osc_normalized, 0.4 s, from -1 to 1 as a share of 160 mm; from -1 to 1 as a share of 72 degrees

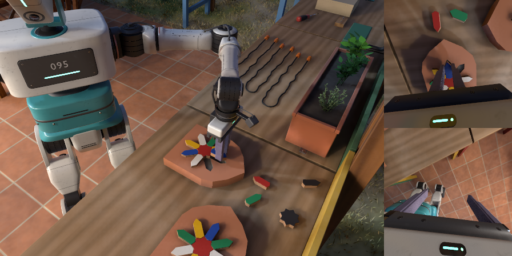R 320 -240 1155, 0 0 -100, 0 -100 0, 128. L 443 401 890, 0 0 -100, 54 -84 0, 21. Base. Camera 984 56 1620, -66 29 -70, 39 92 1

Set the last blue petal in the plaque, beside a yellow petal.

[0.000, 0.000, 0.000, 0.000, 0.000, 0.000, -1.00, 0.003, 0.001, -0.074, 0.000, 0.000, 0.000, 0.82, 0.000, 0.000, 0.000]
